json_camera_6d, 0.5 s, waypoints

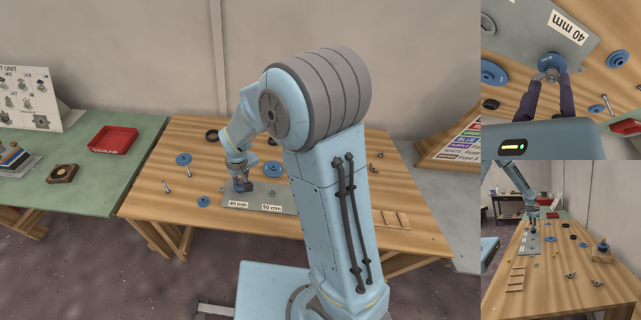R -12 69 688, 0 66 75, -82 43 -38, 32. Base. Camera 653, 0 -66 -76
{"arm": {"position": [-0.012, 0.069, 0.688], "rotation": [0.572, 0.617, -0.541, -0.821, 0.429, -0.378], "gripper": 0.032}, "base": [0.000, 0.000, 0.000]}

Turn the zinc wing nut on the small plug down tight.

{"arm": {"position": [-0.013, 0.057, 0.700], "rotation": [-0.484, 0.654, -0.581, -0.875, -0.368, 0.316], "gripper": 0.032}, "base": [0.000, 0.000, 0.000]}
